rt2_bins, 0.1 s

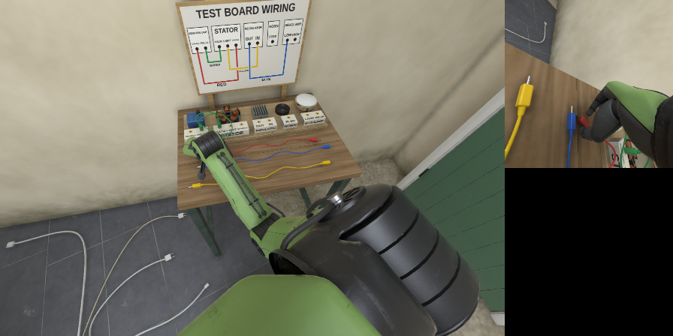R 594 -203 21, 20 -39 -90, 90 44 0, 14, tips 15 27 124, 15 67 125, 6 43 74, -10 40 66. Base. Camera 107 -46 613, 46 -37 -81, -63 -78 0

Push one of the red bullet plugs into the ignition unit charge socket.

0 128 128 128 128 128 128 219 128 128 128 128 128 128 128 128 128 128 128 128 128 128 128
